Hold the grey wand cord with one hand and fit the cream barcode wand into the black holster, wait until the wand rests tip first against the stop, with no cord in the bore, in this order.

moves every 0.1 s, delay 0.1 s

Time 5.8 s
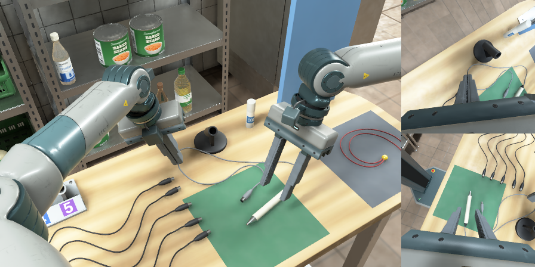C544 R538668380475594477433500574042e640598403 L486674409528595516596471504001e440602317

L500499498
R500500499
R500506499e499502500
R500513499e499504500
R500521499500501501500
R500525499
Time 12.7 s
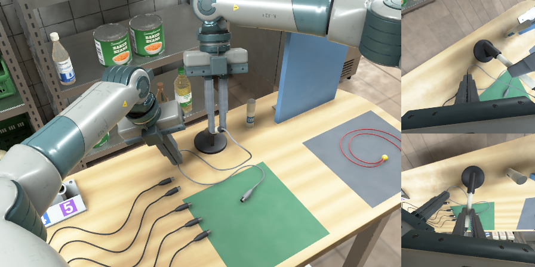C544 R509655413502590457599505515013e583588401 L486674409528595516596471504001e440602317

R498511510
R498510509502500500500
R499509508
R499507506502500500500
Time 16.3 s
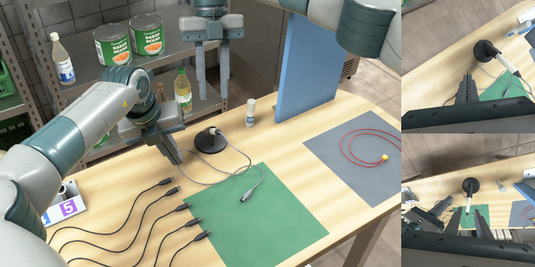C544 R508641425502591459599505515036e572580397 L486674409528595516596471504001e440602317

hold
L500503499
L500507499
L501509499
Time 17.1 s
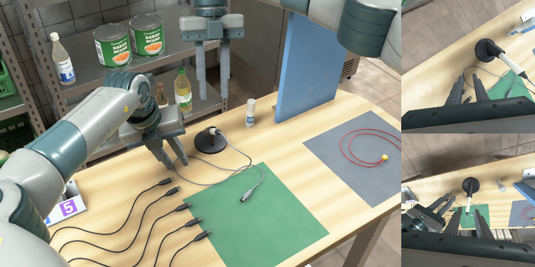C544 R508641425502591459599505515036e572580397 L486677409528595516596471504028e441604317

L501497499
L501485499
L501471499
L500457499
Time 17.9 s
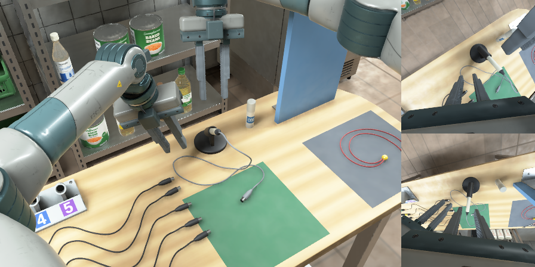C544 R508641425502591459599505515036e572580397 L486658408528595517596471504028e438594317

hold
hold
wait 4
L502499499
hold
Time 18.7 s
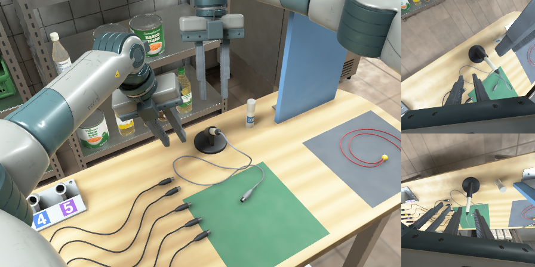C544 R508641425502591459599505515036e572580397 L486657409528595516596471504028e438593317

hold
hold
hold
hold
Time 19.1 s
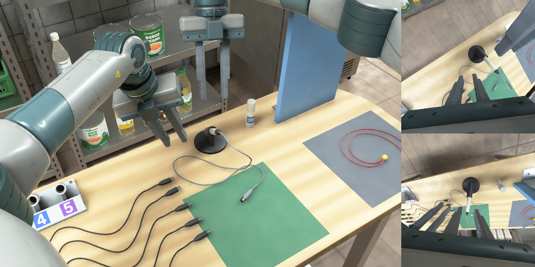C544 R508641425502591459599505515036e572580397 L487657409528595516596471504028e439593317

hold
hold
hold
hold
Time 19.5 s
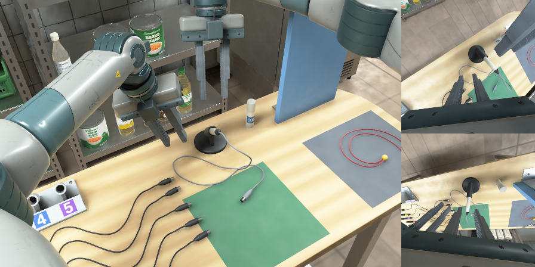C544 R508641425502591459599505515036e572580397 L487657409528595516596471504028e439593317

hold
hold
hold
hold
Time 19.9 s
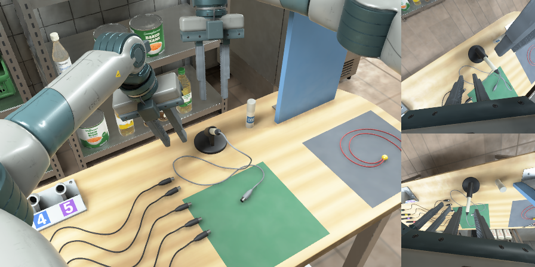C544 R508641425502591459599505515036e572580397 L487657409528595516596471504028e439593317

hold
hold
hold
hold
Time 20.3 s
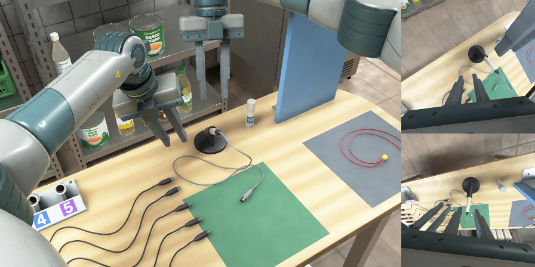C544 R508641425502591459599505515036e572580397 L487657409528595516596471504028e439593317

done
